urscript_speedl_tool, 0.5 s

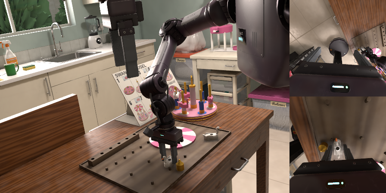R 20 550 919, 0 100 0, -77 0 64, 36. L -52 108 541, 0 100 0, -26 0 96, 110. Base. Camera 586, -4 31 95, 99 13 0

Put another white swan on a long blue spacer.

speedl(in_tool([0.000, 0.000, 0.012, 0.00, 0.00, 0.00]), a=5) # right
rq_move(254) # right
speedl(in_tool([0.000, 0.000, 0.000, 0.00, 0.00, 0.00]), a=5) # left
rq_move(0) # left
set_base([0.000, 0.000, 0.000])
